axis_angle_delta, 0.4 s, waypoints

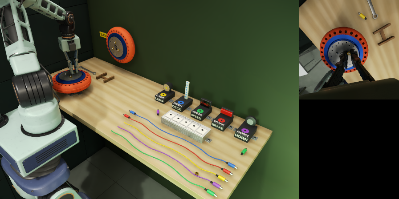R 419 359 997, 0 0 -100, 95 -30 -1, 12. Base. Camera -281 -752 1621, 65 53 -55, 64 -77 1

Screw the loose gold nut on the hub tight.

position: 0.1 -0.1 0.0; rotation: -0.42 -0.18 -0.89 0.1; gripper: 2.2
base: 0.0 0.0 0.0
